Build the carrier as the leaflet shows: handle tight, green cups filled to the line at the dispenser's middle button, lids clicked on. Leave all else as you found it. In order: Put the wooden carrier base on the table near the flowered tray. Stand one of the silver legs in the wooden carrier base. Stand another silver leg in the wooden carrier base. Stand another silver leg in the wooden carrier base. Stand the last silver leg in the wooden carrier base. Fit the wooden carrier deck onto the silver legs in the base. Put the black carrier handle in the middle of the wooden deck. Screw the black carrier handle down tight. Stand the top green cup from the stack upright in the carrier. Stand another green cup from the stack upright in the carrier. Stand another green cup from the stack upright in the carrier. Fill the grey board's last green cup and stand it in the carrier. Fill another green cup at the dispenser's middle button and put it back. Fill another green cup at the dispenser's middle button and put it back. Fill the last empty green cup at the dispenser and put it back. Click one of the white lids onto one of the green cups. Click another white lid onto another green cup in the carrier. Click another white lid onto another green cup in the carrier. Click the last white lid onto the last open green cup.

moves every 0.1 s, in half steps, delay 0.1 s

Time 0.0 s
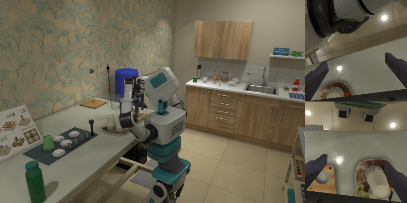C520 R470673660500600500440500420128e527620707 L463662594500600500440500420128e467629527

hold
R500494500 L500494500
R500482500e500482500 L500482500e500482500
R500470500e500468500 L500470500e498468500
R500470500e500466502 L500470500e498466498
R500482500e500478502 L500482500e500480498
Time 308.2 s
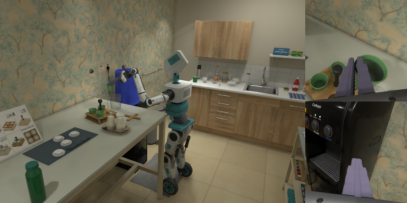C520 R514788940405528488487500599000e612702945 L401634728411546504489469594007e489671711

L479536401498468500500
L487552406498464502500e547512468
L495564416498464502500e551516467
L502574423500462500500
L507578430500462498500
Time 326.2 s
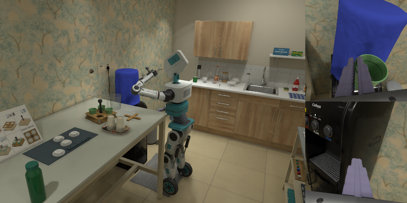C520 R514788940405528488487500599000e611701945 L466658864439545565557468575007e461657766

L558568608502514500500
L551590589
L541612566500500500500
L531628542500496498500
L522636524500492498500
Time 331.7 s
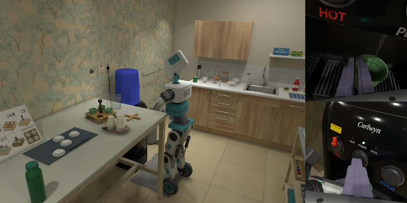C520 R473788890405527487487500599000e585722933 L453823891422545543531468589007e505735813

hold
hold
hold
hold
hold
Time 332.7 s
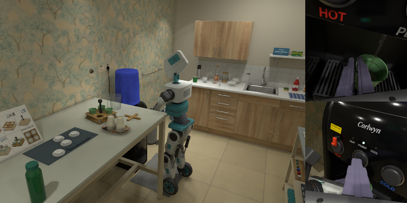C520 R473788890405527487487500599000e585722933 L453823891422545543531468589007e505735813

hold
hold
hold
hold
hold
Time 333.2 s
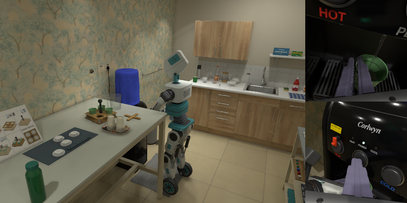C520 R473788890405527487487500599000e585722933 L453823891422545543531468589007e505735813

hold
hold
hold
hold
hold
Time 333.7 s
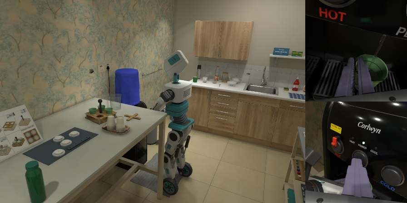C520 R473788890405527487487500599000e585722933 L453823891422545543531468589007e505735813

hold
hold
hold
hold
hold
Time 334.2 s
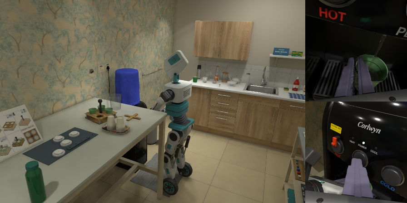C520 R473788890405527487487500599000e585722933 L453823891422545543531468589007e505735813

hold
hold
hold
hold
hold
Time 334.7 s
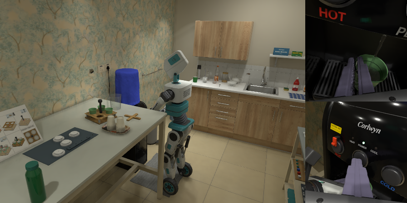C520 R473788890405527487487500599000e585722933 L453823891422545543531468589007e505735813

R498500502
R504500499
R511500496
R516500493
R518500493
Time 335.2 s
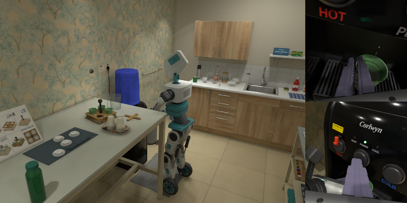C520 R475788889405527487487500599000e586722933 L452823891422545543531468589007e505735813

R522502490
R520500489
R511500494e502496502
hold
hold
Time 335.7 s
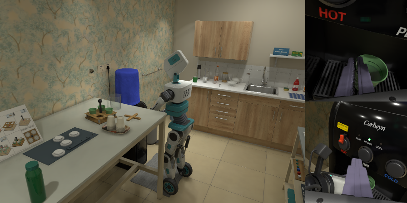C520 R479788887405527488487500599000e588722933 L452823891422545543531468589007e505735813

hold
R491500503
R482500507
R480500509
R482502509
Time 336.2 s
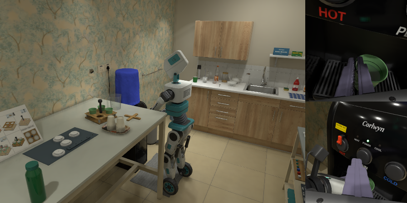C520 R477788888405527487487500599000e587722933 L453823891422545543531468589008e506735814

R482500509
R482500509
hold
hold
R495498503
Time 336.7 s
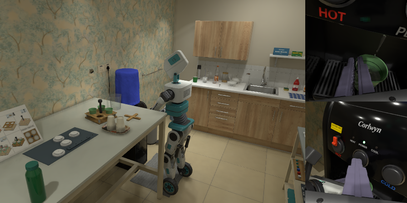C520 R474788889405527487487500599000e585722932 L453823891422545543531468589008e506735814

hold
hold
hold
hold
hold
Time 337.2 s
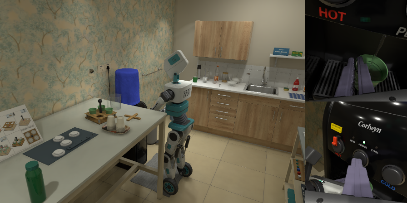C520 R474788889405528487487500599000e585722932 L453823891422545543531468589008e506735813

hold
R498498502
R504498499
R511498496
R516498493
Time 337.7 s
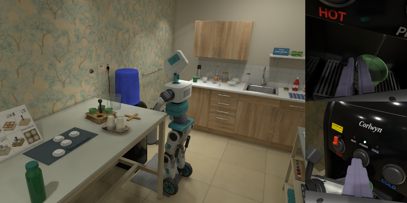C520 R475788889405528487487500599000e585722933 L452823891422545543531468589008e506735813

R518500491
R520502489
R520500491
R513500496
hold
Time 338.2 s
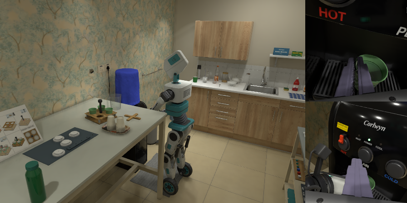C520 R479788887405528488487500599000e588722933 L452823891422545543531468589008e506735813

hold
hold
R489500504
R478500508498500500500
R476498510
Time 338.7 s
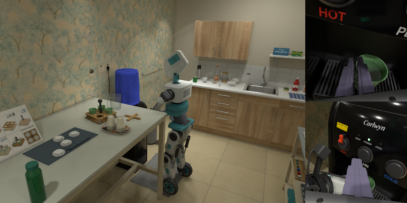C520 R478788887405527488487500599000e588722933 L453823891422545543531468589008e506735813

R482500509
R482500507e484494501
R482500509
R484500507
hold
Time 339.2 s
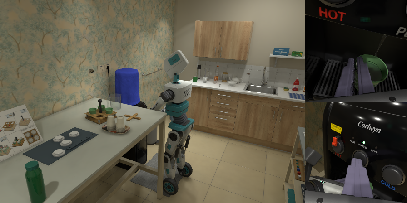C520 R473788890405528487487501599000e584722933 L453823891422545543531468589008e505735813

hold
R498500502
R505500497
R513500494
R516500491
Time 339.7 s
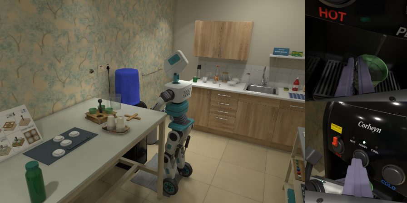C520 R474788889405527487487501599000e585722933 L452823891422545543531468589008e505735813

R518500491
R520500491
R520500491
R513500494
hold
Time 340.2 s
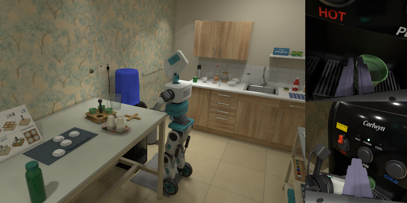C520 R479788887405528487487501599000e588722933 L453823891422545543531468589008e505735813

hold
hold
R528500511 L513496496502500500500
R558502527502498500500 L526492491
R565502557 L539490487
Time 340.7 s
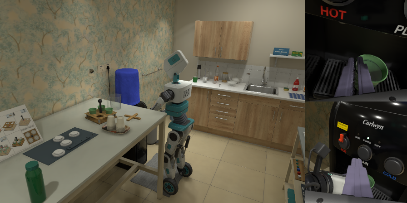C520 R483788888405528487487500599000e590722934 L454822890422545544531467589008e504735813

R556500583500500500500e549460531 L548488482
R552498597e543454530 L563484479
R549498598e542456526 L571478476e484498487
R552500597e539460519 L578466484500504500500e483494493
R551500599e534462516 L576452498500508500500
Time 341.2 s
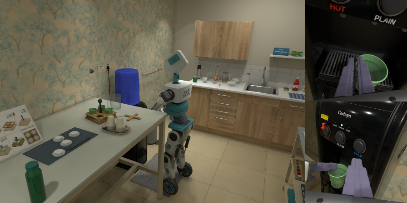C520 R499788912405528487487500599000e604711942 L471818885422545544531467589008e499735808

R551500599e528466513 L566436518500514500500
R550500594e523470510 L554422536502520502500
R544500583 L546416547502522502500
R535500567 L544414549500522502500
R519500538 L544414549500522500500
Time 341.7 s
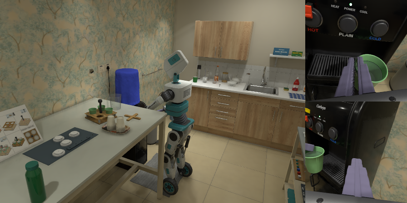C520 R512788936405528487486500599000e611703945 L487798892430545556546468583008e491728809

R508500514 L546414547502522500500
L546414547502522500500e477456524
L546414547502522500500e479452527
L541412544502522500500e480450523
L538408537500520500500
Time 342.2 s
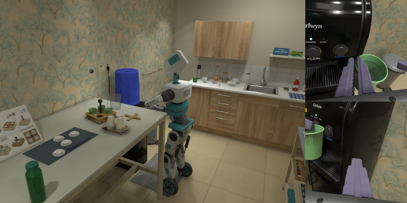C520 R514788939405528487486500599000e612702945 L500775905444545569562467571008e484716815

L530404526500518500500
L521400516502516500500
L509398506502514500500
L501396496502512500500
L491398484502508500500
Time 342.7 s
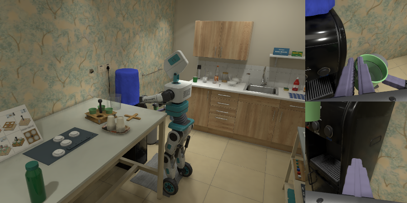C520 R514788939405528487486500599000e612702945 L506748909455545577572467561008e477701816

L482402474500504500500e466436474
L475406469e465432467
L472408464e467440459
L470408462502500500500
L470408462
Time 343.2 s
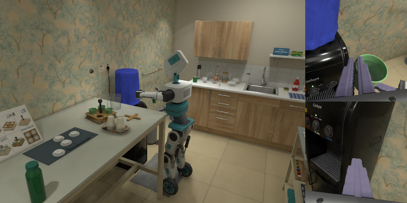C520 R514788939405528487486500599000e612702945 L500722901458545579575467558008e467684808

L468408462
R500500500 L468408462500500500500
L470408462
L470408462
L470408464502500500500
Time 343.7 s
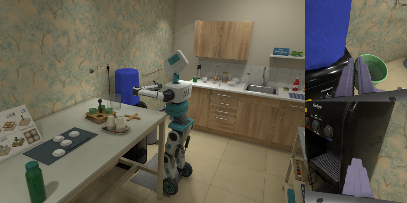C520 R514788939405528487486500599000e612702945 L492696890459545579575467557008e461669792

L470408462
L470408462502502500500
L470408462
L469408460500500500500
L469410458
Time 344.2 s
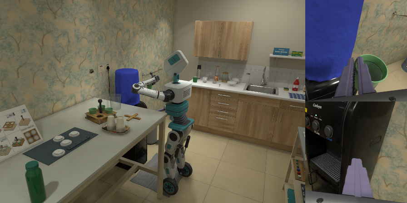C520 R514788939405528487486500599000e612702945 L484671880460545580576467556008e460657774

L467416449500496500500
L465428447502492500500
L476456465
L492486488
hold
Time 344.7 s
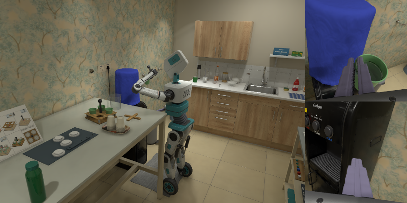C520 R514788939405528487486500599000e612702945 L477654868457544579574467559008e463652760

hold
hold
hold
hold
hold
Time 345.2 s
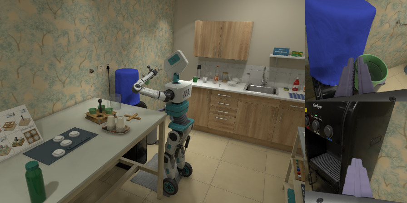C520 R514788939405528487487500599000e612702945 L477654869457544579574467559008e463652760

hold
hold
L481476468498494500500
L461456436498486500500e515486450
L453458414500482500500e520494436
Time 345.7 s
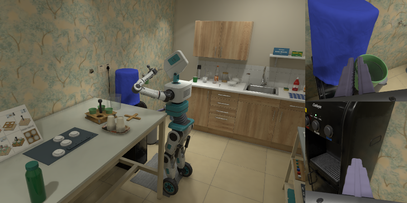C520 R514788940405528487487500599000e612702945 L474651864455545577572468561008e463652759

L454472406500478500500e520502435
R500502500 L454484404500474500500e522506437
L455492402500472500500
L453500400498472500500
L454502398498472500500
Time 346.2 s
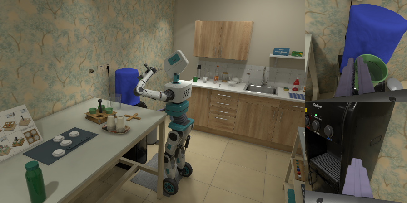C520 R514788939405528487486500599000e612702945 L461645838439545565557468576008e469653741

L455502398500472500500
L455502398500472500500
L455502398500472500500
L455502398500472500500
L455502398498472500500
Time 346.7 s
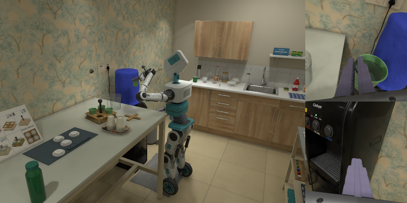C520 R514788939405528487486500599000e612702945 L449646810424545547535468588008e477660725

L457500399498472500500
L457502399500472500500
L457502399500472500500
L457500399500472500500
L458500397500472500500
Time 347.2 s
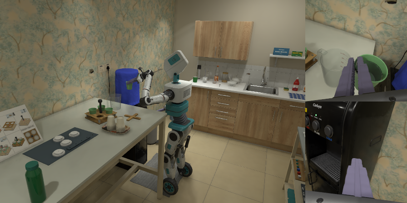C520 R514788939405528487486500599000e612702945 L437647783415546526512468594008e486668714

L460502397500472500500
L460502397500472500500
L459500399500472500500
L459500399500472500500e519516487
L461500399500472500500e516514489
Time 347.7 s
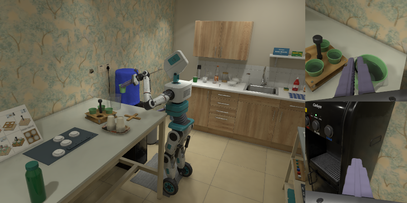C520 R514788939405528487486500599000e612702945 L425647755411546503487468594008e495674707

L462502397500472502500e514512488
L462502397500472502500e516508493
L462500397500472500500e511506496
L461500399500472500500e507502497
L461502399498472502500e504500499
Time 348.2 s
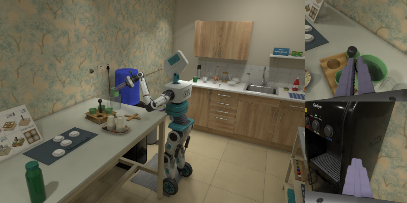C520 R514788939405528487487500599000e612702945 L414648726414547480463469587008e498677704

L461502399498472502500e500500500
L463500400500472502500e495496503
L463502402500472502500e489494504
L460508405500470502500
L455534425500466502500
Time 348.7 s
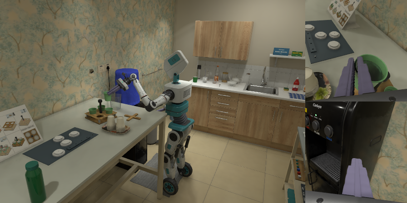C520 R514788939405528487487500599000e612702945 L404649698423547457441469574008e498676705

L454558451498464502500
L458576486498466500500
L463584512500470500500
L473580524500478500500
L484568521500488500500
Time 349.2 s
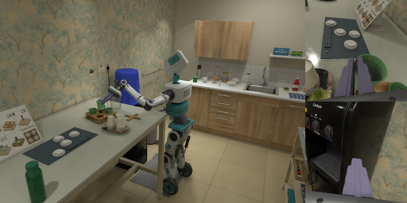C520 R514788939405528487487500599000e612702945 L393667691439546435421470553008e493675708

L492554519
L497542514502498500500
L501524508
L499508506
L500500502
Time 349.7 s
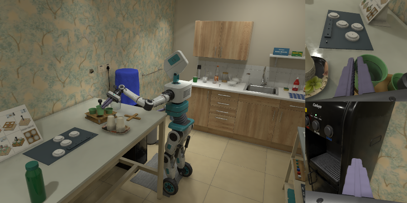C520 R514788939405528487487500599000e612702945 L391679694442546433418470549008e493675708

hold
hold
hold
hold
L492512501500500502500
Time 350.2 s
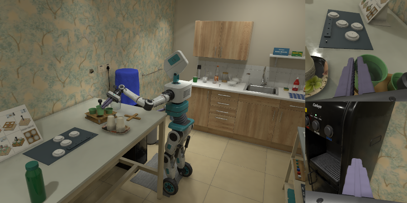C520 R514788939405528487487500599000e612702945 L391679694442547433419470549008e493675708

L486526499500502502500
L490534498
L498534500
L502534500
L502534500
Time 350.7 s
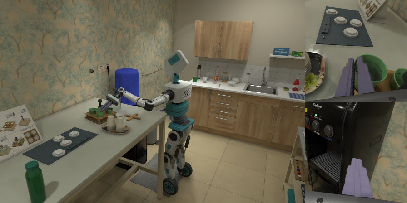C520 R514788939405528487487500599000e612702945 L389686694441546433419469550007e494675707

L500526500
L500518500500500500517
L500510500
hold
hold
